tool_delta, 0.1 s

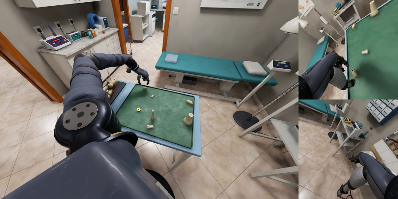R 569 307 -248, 0 100 0, 87 0 49, 96, tips 15 -12 123, 21 106 124, 4 106 125, -13 107 122, -28 104 102. L -46 519 653, 0 100 -1, -100 0 1, 28, tips 15 -17 125, 15 -76 125, 6 -44 74, -10 -40 66, -21 -39 60. Base. Head 51 48. Camera 591, 0 74 67, 100 0 0

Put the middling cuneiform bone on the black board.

R500499500500500500500t500500500 L496493512500499499499t500500500i500500500m500500501r499500500l501500500 B500500500 E500500
